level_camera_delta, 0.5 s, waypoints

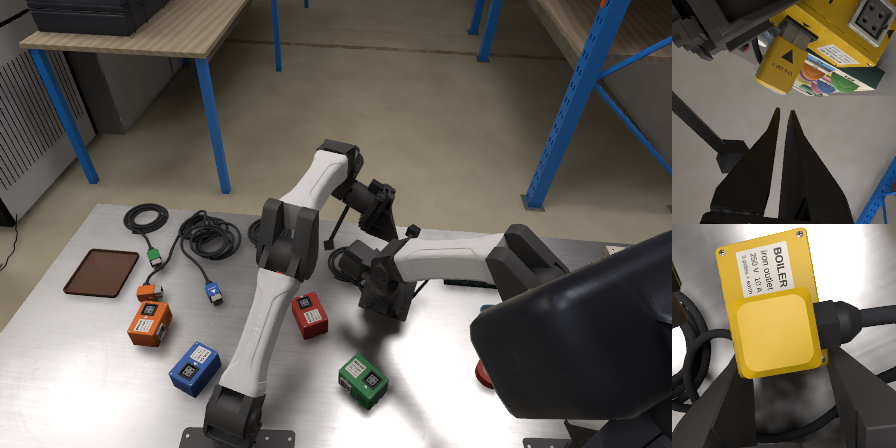R 151 794 671, 19 86 48, 93 0 -37, 55. L 139 705 705, 86 42 -30, 17 31 94, 8. Camera 817, 1 68 73, 100 -2 0

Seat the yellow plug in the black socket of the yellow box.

R500500500500500500490 L520503478490503499500
